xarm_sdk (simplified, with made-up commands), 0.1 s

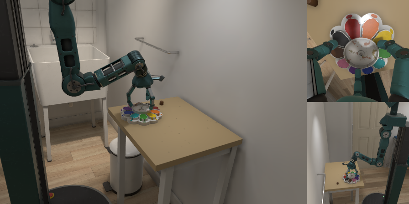R 409 69 863, 8 2 -100, -59 -81 -7, 100, tips 0 -59 153, 50 29 152, -50 29 153. Base. Camera 127 -958 1344, 28 87 -41, 96 -28 7
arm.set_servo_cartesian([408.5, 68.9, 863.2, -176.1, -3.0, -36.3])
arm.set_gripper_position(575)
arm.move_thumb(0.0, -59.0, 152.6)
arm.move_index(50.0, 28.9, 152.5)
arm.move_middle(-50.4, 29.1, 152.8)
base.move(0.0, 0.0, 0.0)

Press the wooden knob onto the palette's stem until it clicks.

arm.set_servo_cartesian([429.3, 84.3, 881.4, -169.6, -8.5, -36.9])
arm.set_gripper_position(470)
arm.move_thumb(0.0, -51.0, 152.6)
arm.move_index(40.0, 22.9, 152.5)
arm.move_middle(-40.4, 23.1, 152.8)
